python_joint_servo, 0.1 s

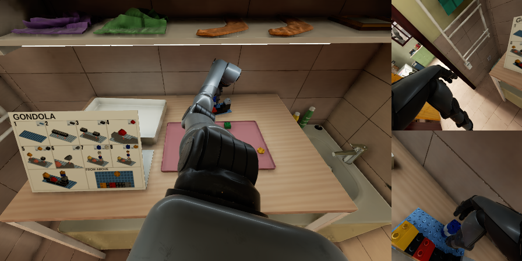R joints 26 52 99 51 -8 -71 -39, 179 -885 70, 3 -1 -100, 54 -84 3, 53, tips 17 12 124, 27 81 125, 6 81 125, -13 41 61. L joints 73 58 -46 123 64 -98 72, 552 86 349, 0 0 -100, -100 0 0, 96, tips 17 13 122, 29 -106 123, 6 -107 125, -18 -107 121. Torso joints 676. Base. Head -75 45. Camera 72 -79 594, 19 -69 -70, -96 -27 0
right.servo_j([0.449, 0.916, 1.723, 0.892, -0.138, -1.231, -0.679])
right.gripper.move(0.053)
right.move_thumb(0.017, 0.012, 0.124)
right.move_index(0.027, 0.081, 0.125)
right.move_middle(0.006, 0.081, 0.125)
right.move_ring(-0.013, 0.041, 0.061)
left.servo_j([1.281, 1.018, -0.802, 2.141, 1.117, -1.714, 1.256])
left.gripper.move(0.096)
left.move_thumb(0.017, 0.013, 0.122)
left.move_index(0.029, -0.106, 0.123)
left.move_middle(0.006, -0.107, 0.125)
left.move_ring(-0.018, -0.107, 0.121)
torso.move(0.676)
base.move(0.000, 0.000, 0.000)
head.move(-1.302, 0.779)

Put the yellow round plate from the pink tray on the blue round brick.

right.servo_j([0.458, 0.914, 1.718, 0.930, -0.143, -1.263, -0.680])
right.gripper.move(0.080)
right.move_thumb(0.017, -0.003, 0.124)
right.move_index(0.028, 0.096, 0.125)
right.move_middle(0.006, 0.096, 0.125)
right.move_ring(-0.013, 0.040, 0.065)
